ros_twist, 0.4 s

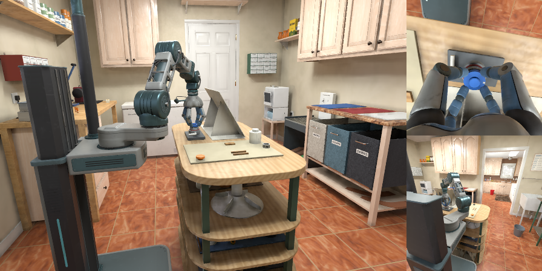R 444 321 82, 0 0 -100, 62 79 0, 43, tips 0 -30 157, 31 0 157, 0 32 157, -31 0 157. Base. Camera 216 -1033 356, 20 95 -25, 98 -21 -2

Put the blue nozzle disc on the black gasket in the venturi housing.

twist: {linear: {x: 0.000, y: 0.000, z: 0.000}, angular: {x: 0.00, y: 0.00, z: 0.00}}
gripper: {position: 0.051}
thumb: {thumb_x: 0.000, thumb_y: -0.029, thumb_z: 0.006}
index: {index_x: 0.038, index_y: 0.000, index_z: 0.011}
middle: {middle_x: 0.000, middle_y: 0.042, middle_z: 0.011}
ring: {ring_x: -0.040, ring_y: 0.000, ring_z: 0.011}
cmd_vel: {linear: {x: 0.000, y: 0.000}, angular: {z: 0.000}}
